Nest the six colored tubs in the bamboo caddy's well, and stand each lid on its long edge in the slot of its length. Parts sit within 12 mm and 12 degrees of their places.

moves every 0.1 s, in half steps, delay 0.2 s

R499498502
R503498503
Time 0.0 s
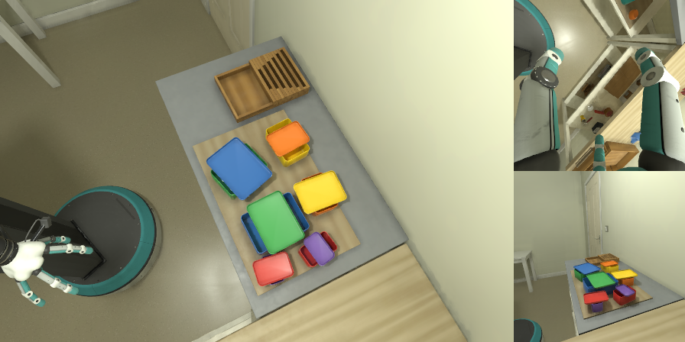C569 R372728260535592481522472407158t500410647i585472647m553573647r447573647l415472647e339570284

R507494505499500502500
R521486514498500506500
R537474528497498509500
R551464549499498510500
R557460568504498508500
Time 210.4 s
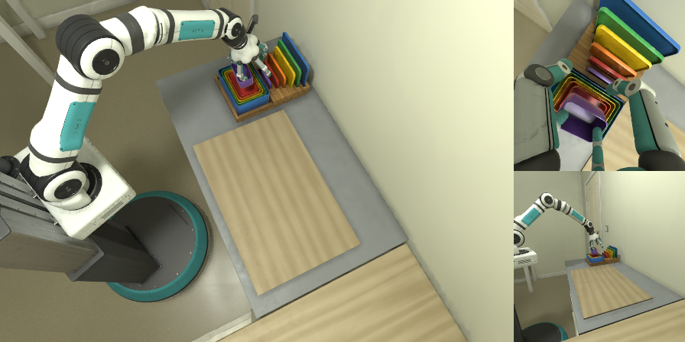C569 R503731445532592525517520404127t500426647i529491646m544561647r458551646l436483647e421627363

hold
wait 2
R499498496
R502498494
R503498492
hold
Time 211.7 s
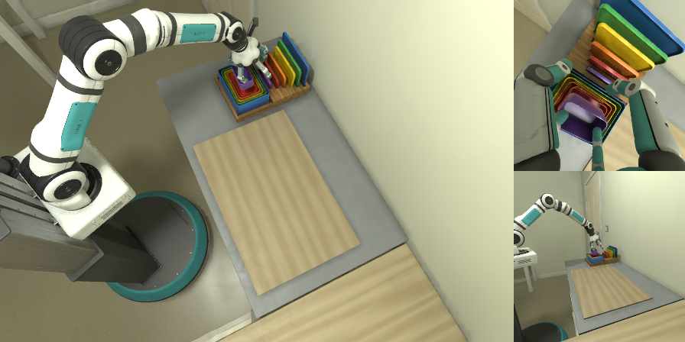C569 R503733445531591526518521404127t500426647i529491646m544561647r458551646l436483647e421628363

R496510488
R494508481
R494506485
R498514495
R504530506492500504500
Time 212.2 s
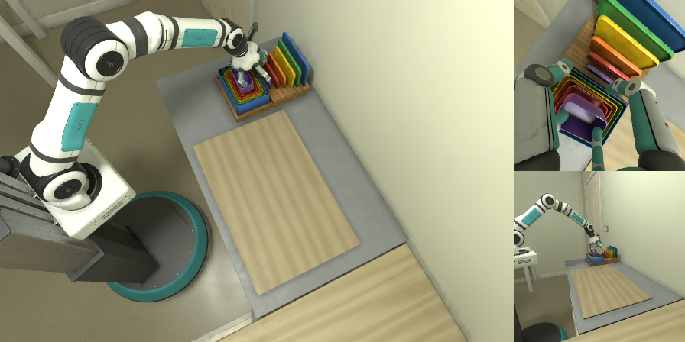C569 R503737443531591527519522404127t500426647i529491646m544561647r458551646l436483647e422628363

R508542513486500510500
R507546515481500512500
R506542513482500511500
R502530505489500507500
R498520499
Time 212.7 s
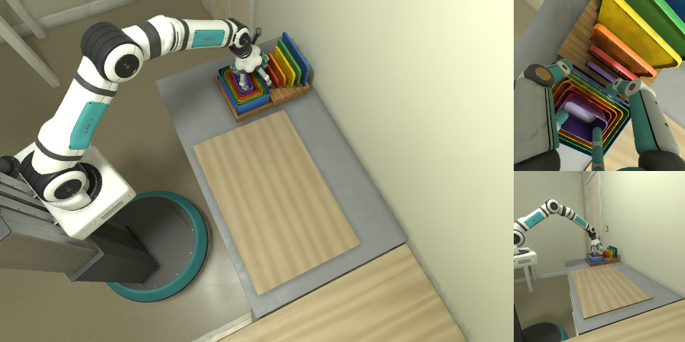C569 R504747445525596516518512402127t500426647i529491646m544561647r458551646l436483647e426636368

R498510495
R499506497
hold
R499500497
hold
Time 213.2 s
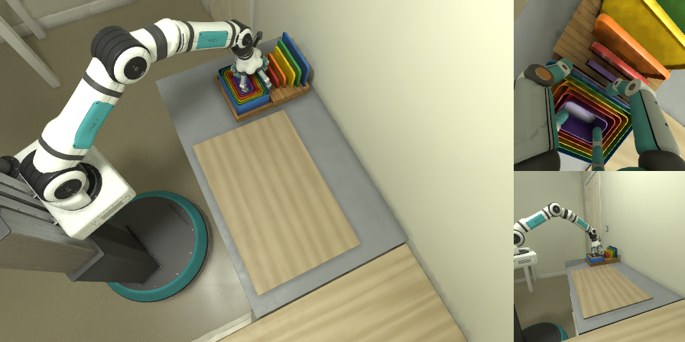C569 R504751446523596513517509402128t500426647i529491646m544561647r458551646l436483647e428642371

hold
Rr510494501l511500500
Rr513490500l517501499
Rr512491500l516501500
Rr507493500l510502500
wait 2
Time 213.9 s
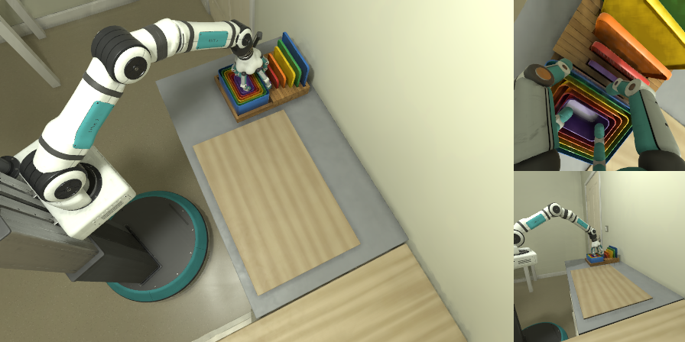C569 R504751446523596513518509402119t500426647i529491646m544561647r469544646l450483646e428642372

hold
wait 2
R501492498
R499482496
R496462492503500499500
R489444488505500498500
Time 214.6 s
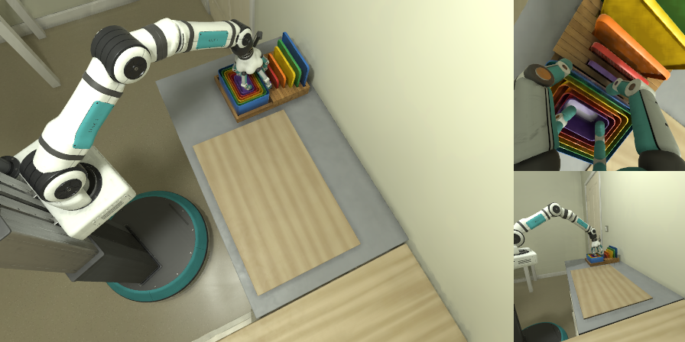C569 R504750446523596514518510402117t500426647i529491646m544561647r472541647l454484646e428642371

R479434476510498495500
R466436463513498494500
R459442454515498493500
R455446453516498491500
R454450450516500491500
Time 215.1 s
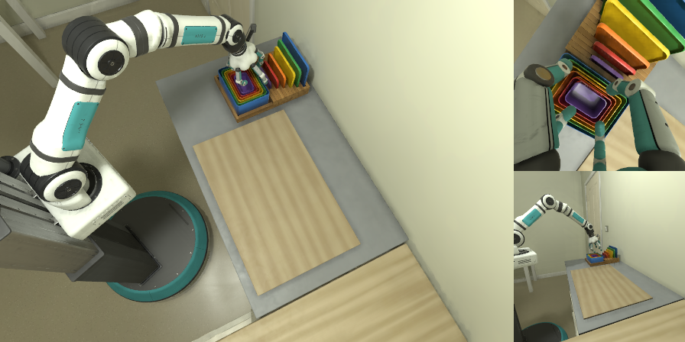C569 R499736440527594521519517403117t500426647i529491646m544561647r472541647l454484646e422629364

R452452449516500491500
R457456453513500492500
R462462462510500495500
R477476475505500498500
R490488486
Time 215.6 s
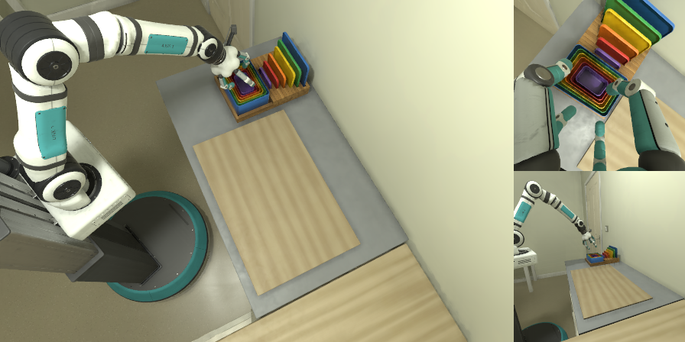C569 R487723428534587534522528407117t500426647i529491646m544561647r472541647l454484646e408612348

R496496494
hold
hold
hold
hold
